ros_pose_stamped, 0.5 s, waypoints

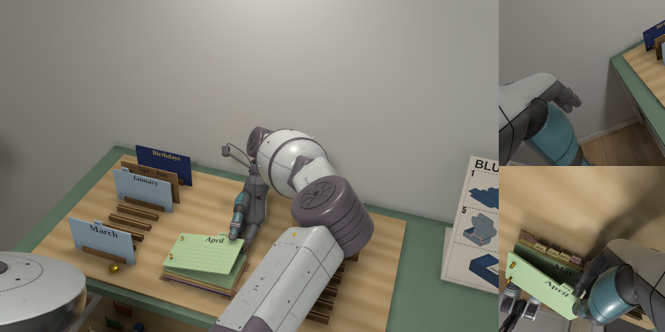R 683 -192 89, -99 13 -2, 0 -15 -99, 2, tips 22 47 153, 33 69 154, 9 68 155. L 631 493 243, 0 0 -100, -100 0 0, 119, tips 21 13 152, 30 -130 154, 6 -130 154. Base. Camera -190 -407 985, 78 16 -61, 21 -98 1
right_pose: {position: {x: 0.6829, y: -0.1922, z: 0.0894}, orientation: {x: -0.570, y: -0.429, z: 0.499, w: 0.492}}
right_gripper: {position: 0.0016}
right_thumb: {thumb_x: 0.0216, thumb_y: 0.0467, thumb_z: 0.1535}
right_index: {index_x: 0.0334, index_y: 0.0694, index_z: 0.1544}
right_middle: {middle_x: 0.0092, middle_y: 0.0680, middle_z: 0.1547}
left_pose: {position: {x: 0.6313, y: 0.4934, z: 0.2426}, orientation: {x: 0.707, y: -0.707, z: 0.000, w: 0.000}}
left_gripper: {position: 0.1190}
left_thumb: {thumb_x: 0.0214, thumb_y: 0.0135, thumb_z: 0.1519}
left_index: {index_x: 0.0299, index_y: -0.1296, index_z: 0.1536}
left_middle: {middle_x: 0.0058, middle_y: -0.1301, middle_z: 0.1545}
base: {forward: 0.0000, left: 0.0000, turn_left: 0.000}

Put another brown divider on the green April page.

right_pose: {position: {x: 0.6778, y: -0.1924, z: 0.0833}, orientation: {x: -0.635, y: -0.500, z: 0.410, w: 0.423}}
right_gripper: {position: 0.0143}
right_thumb: {thumb_x: 0.0213, thumb_y: 0.0405, thumb_z: 0.1535}
right_index: {index_x: 0.0335, index_y: 0.0760, index_z: 0.1544}
right_middle: {middle_x: 0.0093, middle_y: 0.0757, middle_z: 0.1548}
left_pose: {position: {x: 0.6316, y: 0.4930, z: 0.2426}, orientation: {x: 0.707, y: -0.707, z: 0.000, w: 0.000}}
